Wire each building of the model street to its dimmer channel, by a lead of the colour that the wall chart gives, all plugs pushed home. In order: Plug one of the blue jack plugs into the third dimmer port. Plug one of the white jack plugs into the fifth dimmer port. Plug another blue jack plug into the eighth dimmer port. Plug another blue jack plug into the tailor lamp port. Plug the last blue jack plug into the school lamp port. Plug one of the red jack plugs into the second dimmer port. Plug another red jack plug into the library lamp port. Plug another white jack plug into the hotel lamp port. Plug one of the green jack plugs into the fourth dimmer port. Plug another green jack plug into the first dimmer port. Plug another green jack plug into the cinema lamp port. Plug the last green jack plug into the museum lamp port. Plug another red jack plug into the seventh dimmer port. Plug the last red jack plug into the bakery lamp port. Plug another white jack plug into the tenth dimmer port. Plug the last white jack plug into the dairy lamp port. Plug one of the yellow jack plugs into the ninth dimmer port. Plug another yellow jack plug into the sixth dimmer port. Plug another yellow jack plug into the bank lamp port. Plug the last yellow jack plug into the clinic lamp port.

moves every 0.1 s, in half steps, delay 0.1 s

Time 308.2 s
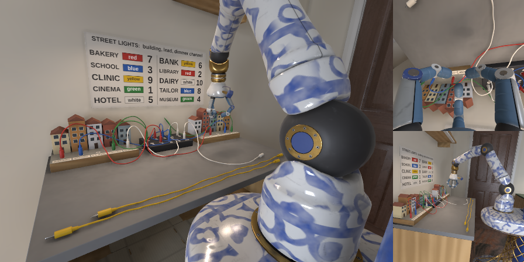C514 R527533441507598517401505509028t500478632i519512633m481511633e525446355

R598524461496442479500
R596538460496442479500
R594554460496442479500
R591566464496444481500
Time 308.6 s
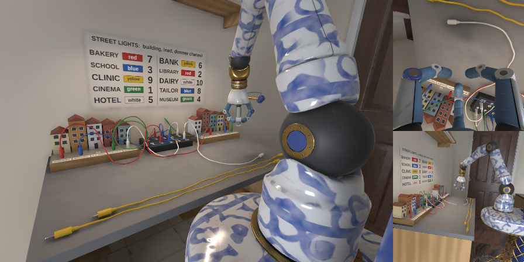C514 R550541432514597519410520461028t500478632i519512633m481511633e536440349

R580570467493450482500
R569566471495458483500
R553554478497468487500
R538542483498476491500
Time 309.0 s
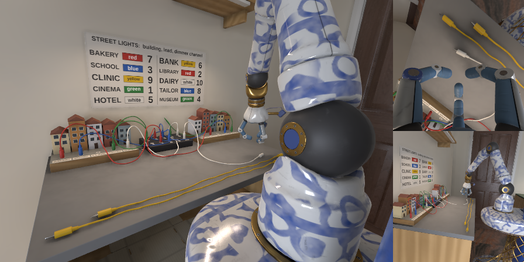C514 R565554426518596521430527434028t500478632i519512633m481511633e541441352

R525526489497486493500
R511512494499494496500
R504504499500498498500
hold
